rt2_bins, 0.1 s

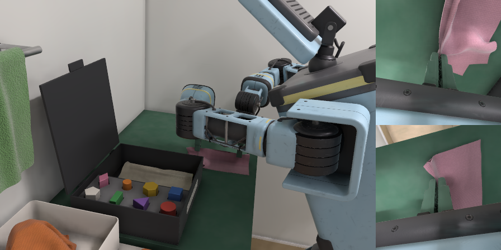R 360 -142 42, 1 1 -100, -31 95 1, 2. L 513 -92 40, 0 1 -100, -32 95 0, 3. Base. Camera -6 925 629, 45 -80 -40, -86 -51 6

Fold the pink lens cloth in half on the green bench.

0 129 124 125 128 128 128 244 130 124 125 128 128 128 242 128 128 128
